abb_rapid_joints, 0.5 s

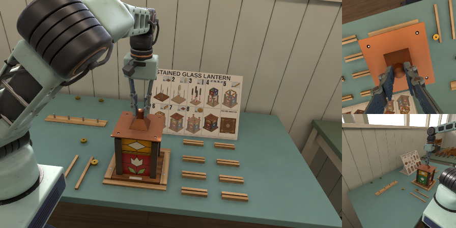R joints -64 -45 -80 113 -45 80 -3, 301 -283 257, 1 0 -100, 0 100 0, 23. Torso joints 358. Base. Camera -375 -400 657, 86 2 -51, 7 -99 8
MoveAbsJ [-64.1,-45.3,-80.3,112.6,-45.0,80.3,-3.2], vmax, fine, tool0;
g_MoveTo 23.0;
Set_torso [357.5];
Set_base [0.0,0.0,0.0];

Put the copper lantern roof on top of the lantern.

MoveAbsJ [-64.1,-45.4,-80.5,113.0,-45.2,79.8,-3.0], vmax, fine, tool0;
g_MoveTo 0.0;
Set_base [0.0,-0.1,0.0];
